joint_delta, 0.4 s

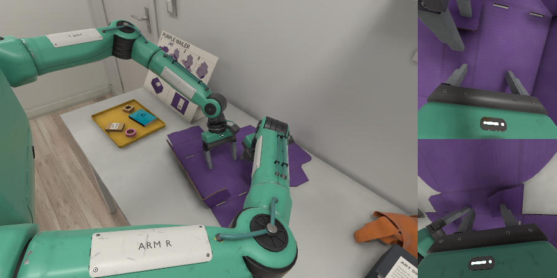R joints 73 17 -86 65 89 -69 45, 703 -19 40, 0 32 -95, 0 -95 -32, 60. L joints 87 24 -114 81 106 -48 -42, 644 60 17, 0 -35 -94, -100 1 0, 92. Torso joints 640. Base. Camera 294 -460 660, 37 66 -65, 88 -47 2

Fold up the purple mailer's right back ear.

R491512497498515523478501 L489495497490498504494500 B500500500
